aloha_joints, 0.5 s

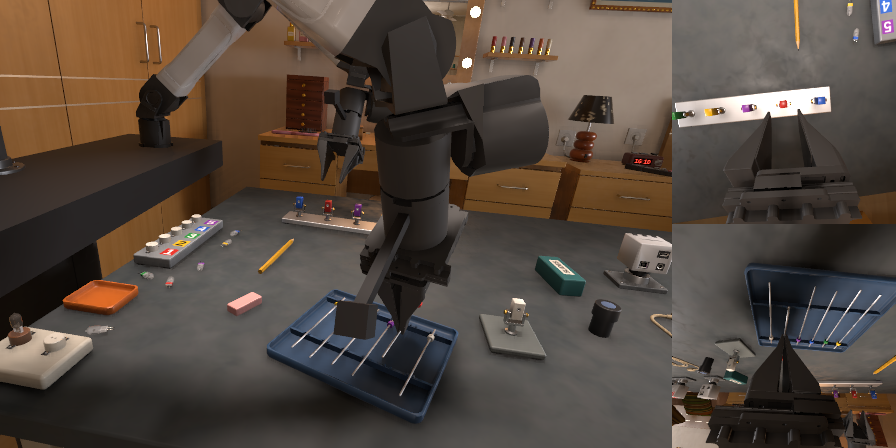R joints 8 54 68 43 71 -53, 562 -208 793, 19 36 -91, -89 45 -1, 1. L joints -3 44 83 60 66 76, 460 211 840, -10 -42 -90, -98 18 3, 34. Camera 501 -540 1015, -3 94 -34, 100 6 6
[-0.050, 0.771, 1.455, 1.053, 1.144, 1.319, 0.45, 0.136, 0.934, 1.195, 0.754, 1.233, -0.930, 0.01]

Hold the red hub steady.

[-0.050, 0.771, 1.455, 1.053, 1.144, 1.319, 0.45, 0.136, 0.934, 1.296, 0.644, 1.240, -0.941, 0.00]
